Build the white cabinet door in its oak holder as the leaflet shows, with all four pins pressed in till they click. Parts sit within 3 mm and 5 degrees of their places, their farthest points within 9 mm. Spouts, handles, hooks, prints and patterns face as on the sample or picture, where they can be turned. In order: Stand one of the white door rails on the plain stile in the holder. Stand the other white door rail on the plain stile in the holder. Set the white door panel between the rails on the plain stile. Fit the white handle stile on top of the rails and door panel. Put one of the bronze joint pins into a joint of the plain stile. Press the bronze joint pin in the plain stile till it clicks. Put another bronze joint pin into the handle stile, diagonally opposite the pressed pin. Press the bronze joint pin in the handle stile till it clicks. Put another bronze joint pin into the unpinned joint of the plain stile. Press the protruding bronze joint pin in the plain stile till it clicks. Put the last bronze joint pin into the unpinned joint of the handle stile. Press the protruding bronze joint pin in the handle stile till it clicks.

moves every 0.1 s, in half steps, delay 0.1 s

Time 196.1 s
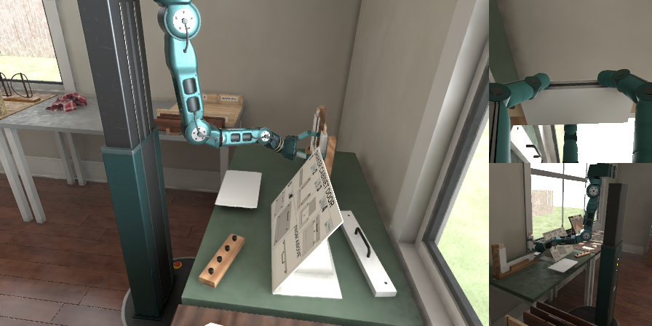C527 R575625531599500486493415448071t500462653i540523652m459524653e459595503

R504502501
R504502501502498501500
hold
hold
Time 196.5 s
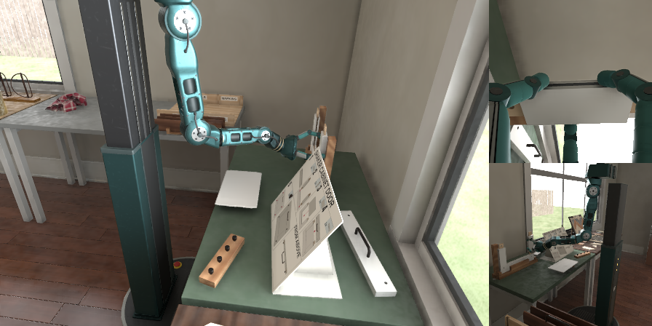C527 R575625531599501486493415447071t500461653i539523652m459524653e459595503

R504498501
R504494501
hold
R504494501
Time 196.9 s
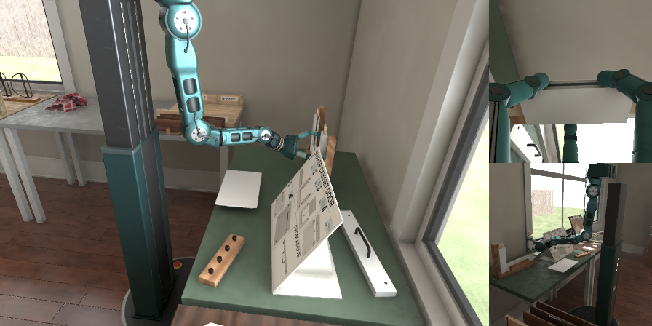C527 R575625531599501486494416447071t500461653i539523652m459524653e459595502

hold
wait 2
R505500503
R504502505500496497500
R504506505
